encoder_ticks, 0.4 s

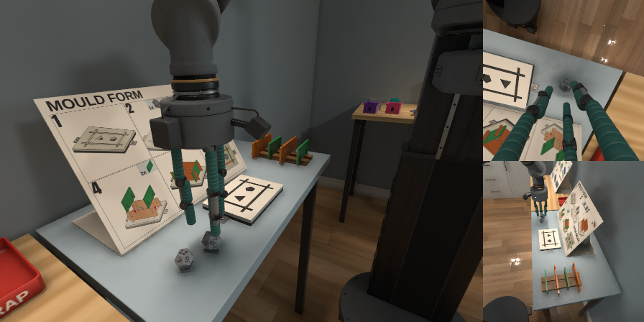R joints 37 6 66 71 -13 51 -26, 526 -409 69, 1 0 -100, 51 86 0, 47. Torso joints 865. Camera 768 -179 307, -77 -51 -39, -54 84 -3
2469,2115,2796,2851,1902,2624,1757,47,865

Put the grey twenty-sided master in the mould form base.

2455,2124,2797,2859,1905,2613,1822,47,865
